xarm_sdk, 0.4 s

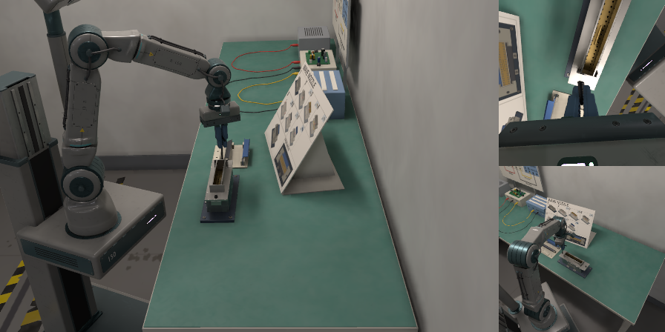R 364 278 140, 0 1 -100, -70 -72 0, 5. Base. Camera 1124 -1031 909, -40 78 -49, 90 43 -5
arm.set_servo_cartesian([364.3, 278.2, 140.4, -179.9, 0.5, -44.3])
arm.set_gripper_position(35)
base.move(0.0, 0.0, 0.0)

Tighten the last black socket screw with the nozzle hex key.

arm.set_servo_cartesian([354.4, 274.5, 140.3, -179.9, 0.1, -97.0])
arm.set_gripper_position(0)
